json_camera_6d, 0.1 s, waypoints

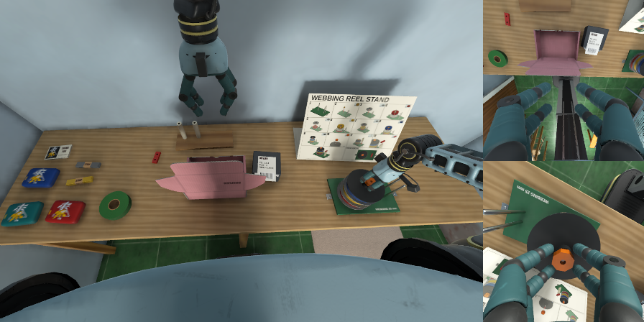R 471 74 707, 1 49 87, -88 42 -23, 26, tips 19 -21 131, 19 21 131, -19 22 131, -19 -21 131. L -66 -123 426, 1 60 80, 100 -5 3, 36, tips 18 26 131, 19 -26 131, -19 -26 131, -19 26 131. Base. Camera 1605, 0 -50 -87
{"right": {"position": [0.471, 0.074, 0.707], "rotation": [0.474, 0.766, -0.434, -0.881, 0.417, -0.225], "gripper": 0.026, "thumb": [0.019, -0.021, 0.131], "index": [0.019, 0.021, 0.131], "middle": [-0.019, 0.022, 0.131], "ring": [-0.019, -0.021, 0.131]}, "left": {"position": [-0.066, -0.123, 0.426], "rotation": [-0.059, -0.799, 0.598, 0.998, -0.052, 0.029], "gripper": 0.036, "thumb": [0.018, 0.026, 0.131], "index": [0.019, -0.026, 0.131], "middle": [-0.019, -0.026, 0.131], "ring": [-0.019, 0.026, 0.131]}, "base": [0.000, 0.000, 0.000]}

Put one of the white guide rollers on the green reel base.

{"right": {"position": [0.470, 0.074, 0.708], "rotation": [0.893, 0.386, -0.231, -0.450, 0.780, -0.435], "gripper": 0.027, "thumb": [0.018, -0.022, 0.131], "index": [0.019, 0.021, 0.131], "middle": [-0.019, 0.022, 0.131], "ring": [-0.019, -0.021, 0.131]}, "left": {"position": [-0.066, -0.123, 0.426], "rotation": [-0.065, -0.795, 0.603, 0.998, -0.059, 0.029], "gripper": 0.036, "thumb": [0.018, 0.026, 0.131], "index": [0.019, -0.026, 0.131], "middle": [-0.019, -0.027, 0.131], "ring": [-0.019, 0.027, 0.131]}, "base": [0.000, 0.000, 0.000]}
